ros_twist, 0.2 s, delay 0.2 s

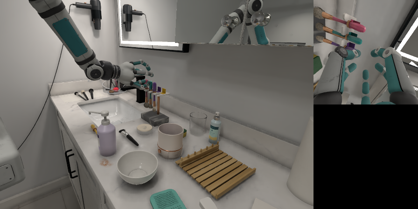R 708 73 258, 96 -19 -20, 4 -61 79, 52, tips 0 -34 146, 32 -10 147, 20 27 146, -20 27 146, -33 -10 147. Base. Camera 136 -527 415, 69 64 -34, 68 -73 2

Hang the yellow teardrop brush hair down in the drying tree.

twist: {linear: {x: -0.138, y: 0.075, z: -0.102}, angular: {x: 1.33, y: 0.26, z: -0.93}}
gripper: {position: 0.049}
thumb: {thumb_x: 0.000, thumb_y: -0.008, thumb_z: 0.004}
index: {index_x: 0.014, index_y: -0.008, index_z: 0.009}
middle: {middle_x: 0.009, middle_y: 0.013, middle_z: 0.004}
ring: {ring_x: -0.008, ring_y: 0.008, ring_z: 0.004}
little: {little_x: -0.009, little_y: -0.003, little_z: 0.009}
cmd_vel: {linear: {x: 0.000, y: 0.000}, angular: {z: 0.00}}
